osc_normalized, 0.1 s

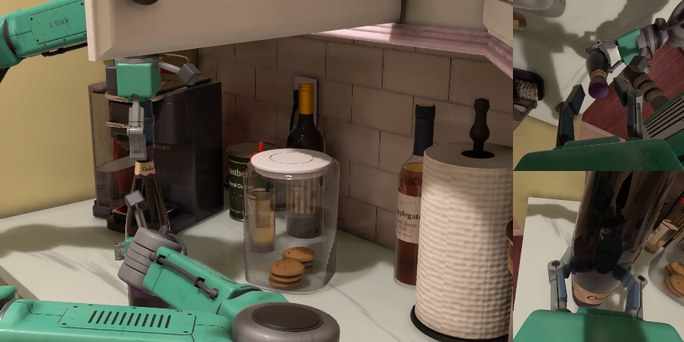R 482 -61 98, 54 79 -29, 83 -56 0, 67. L 476 -67 267, -1 1 -100, -74 -67 0, 49. Base. Camera -184 -992 560, 67 69 -28, 71 -70 -1

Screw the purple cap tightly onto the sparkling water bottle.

[0.000, 0.000, 0.000, 0.000, 0.000, 0.000, 0.02, 0.000, 0.000, 0.000, 0.000, 0.000, 0.000, 0.16, 0.000, 0.000, 0.000]
